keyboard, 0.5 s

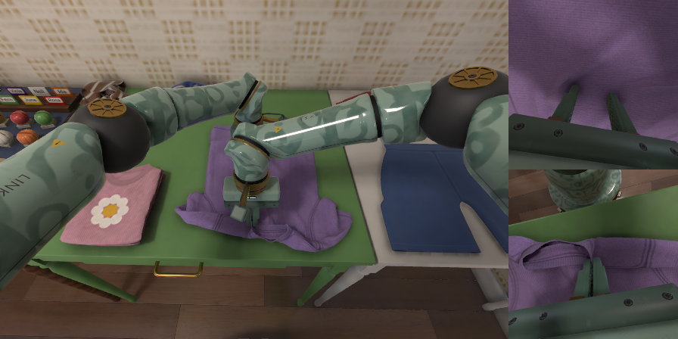R -5 505 245, 0 98 -17, -100 0 0, 3. L -12 509 437, 1 100 0, -26 0 -96, 45. Base. Head 0 52. Camera 1323, 0 79 61, 100 0 0

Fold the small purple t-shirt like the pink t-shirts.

R> a4 r50 s17 i5 x1
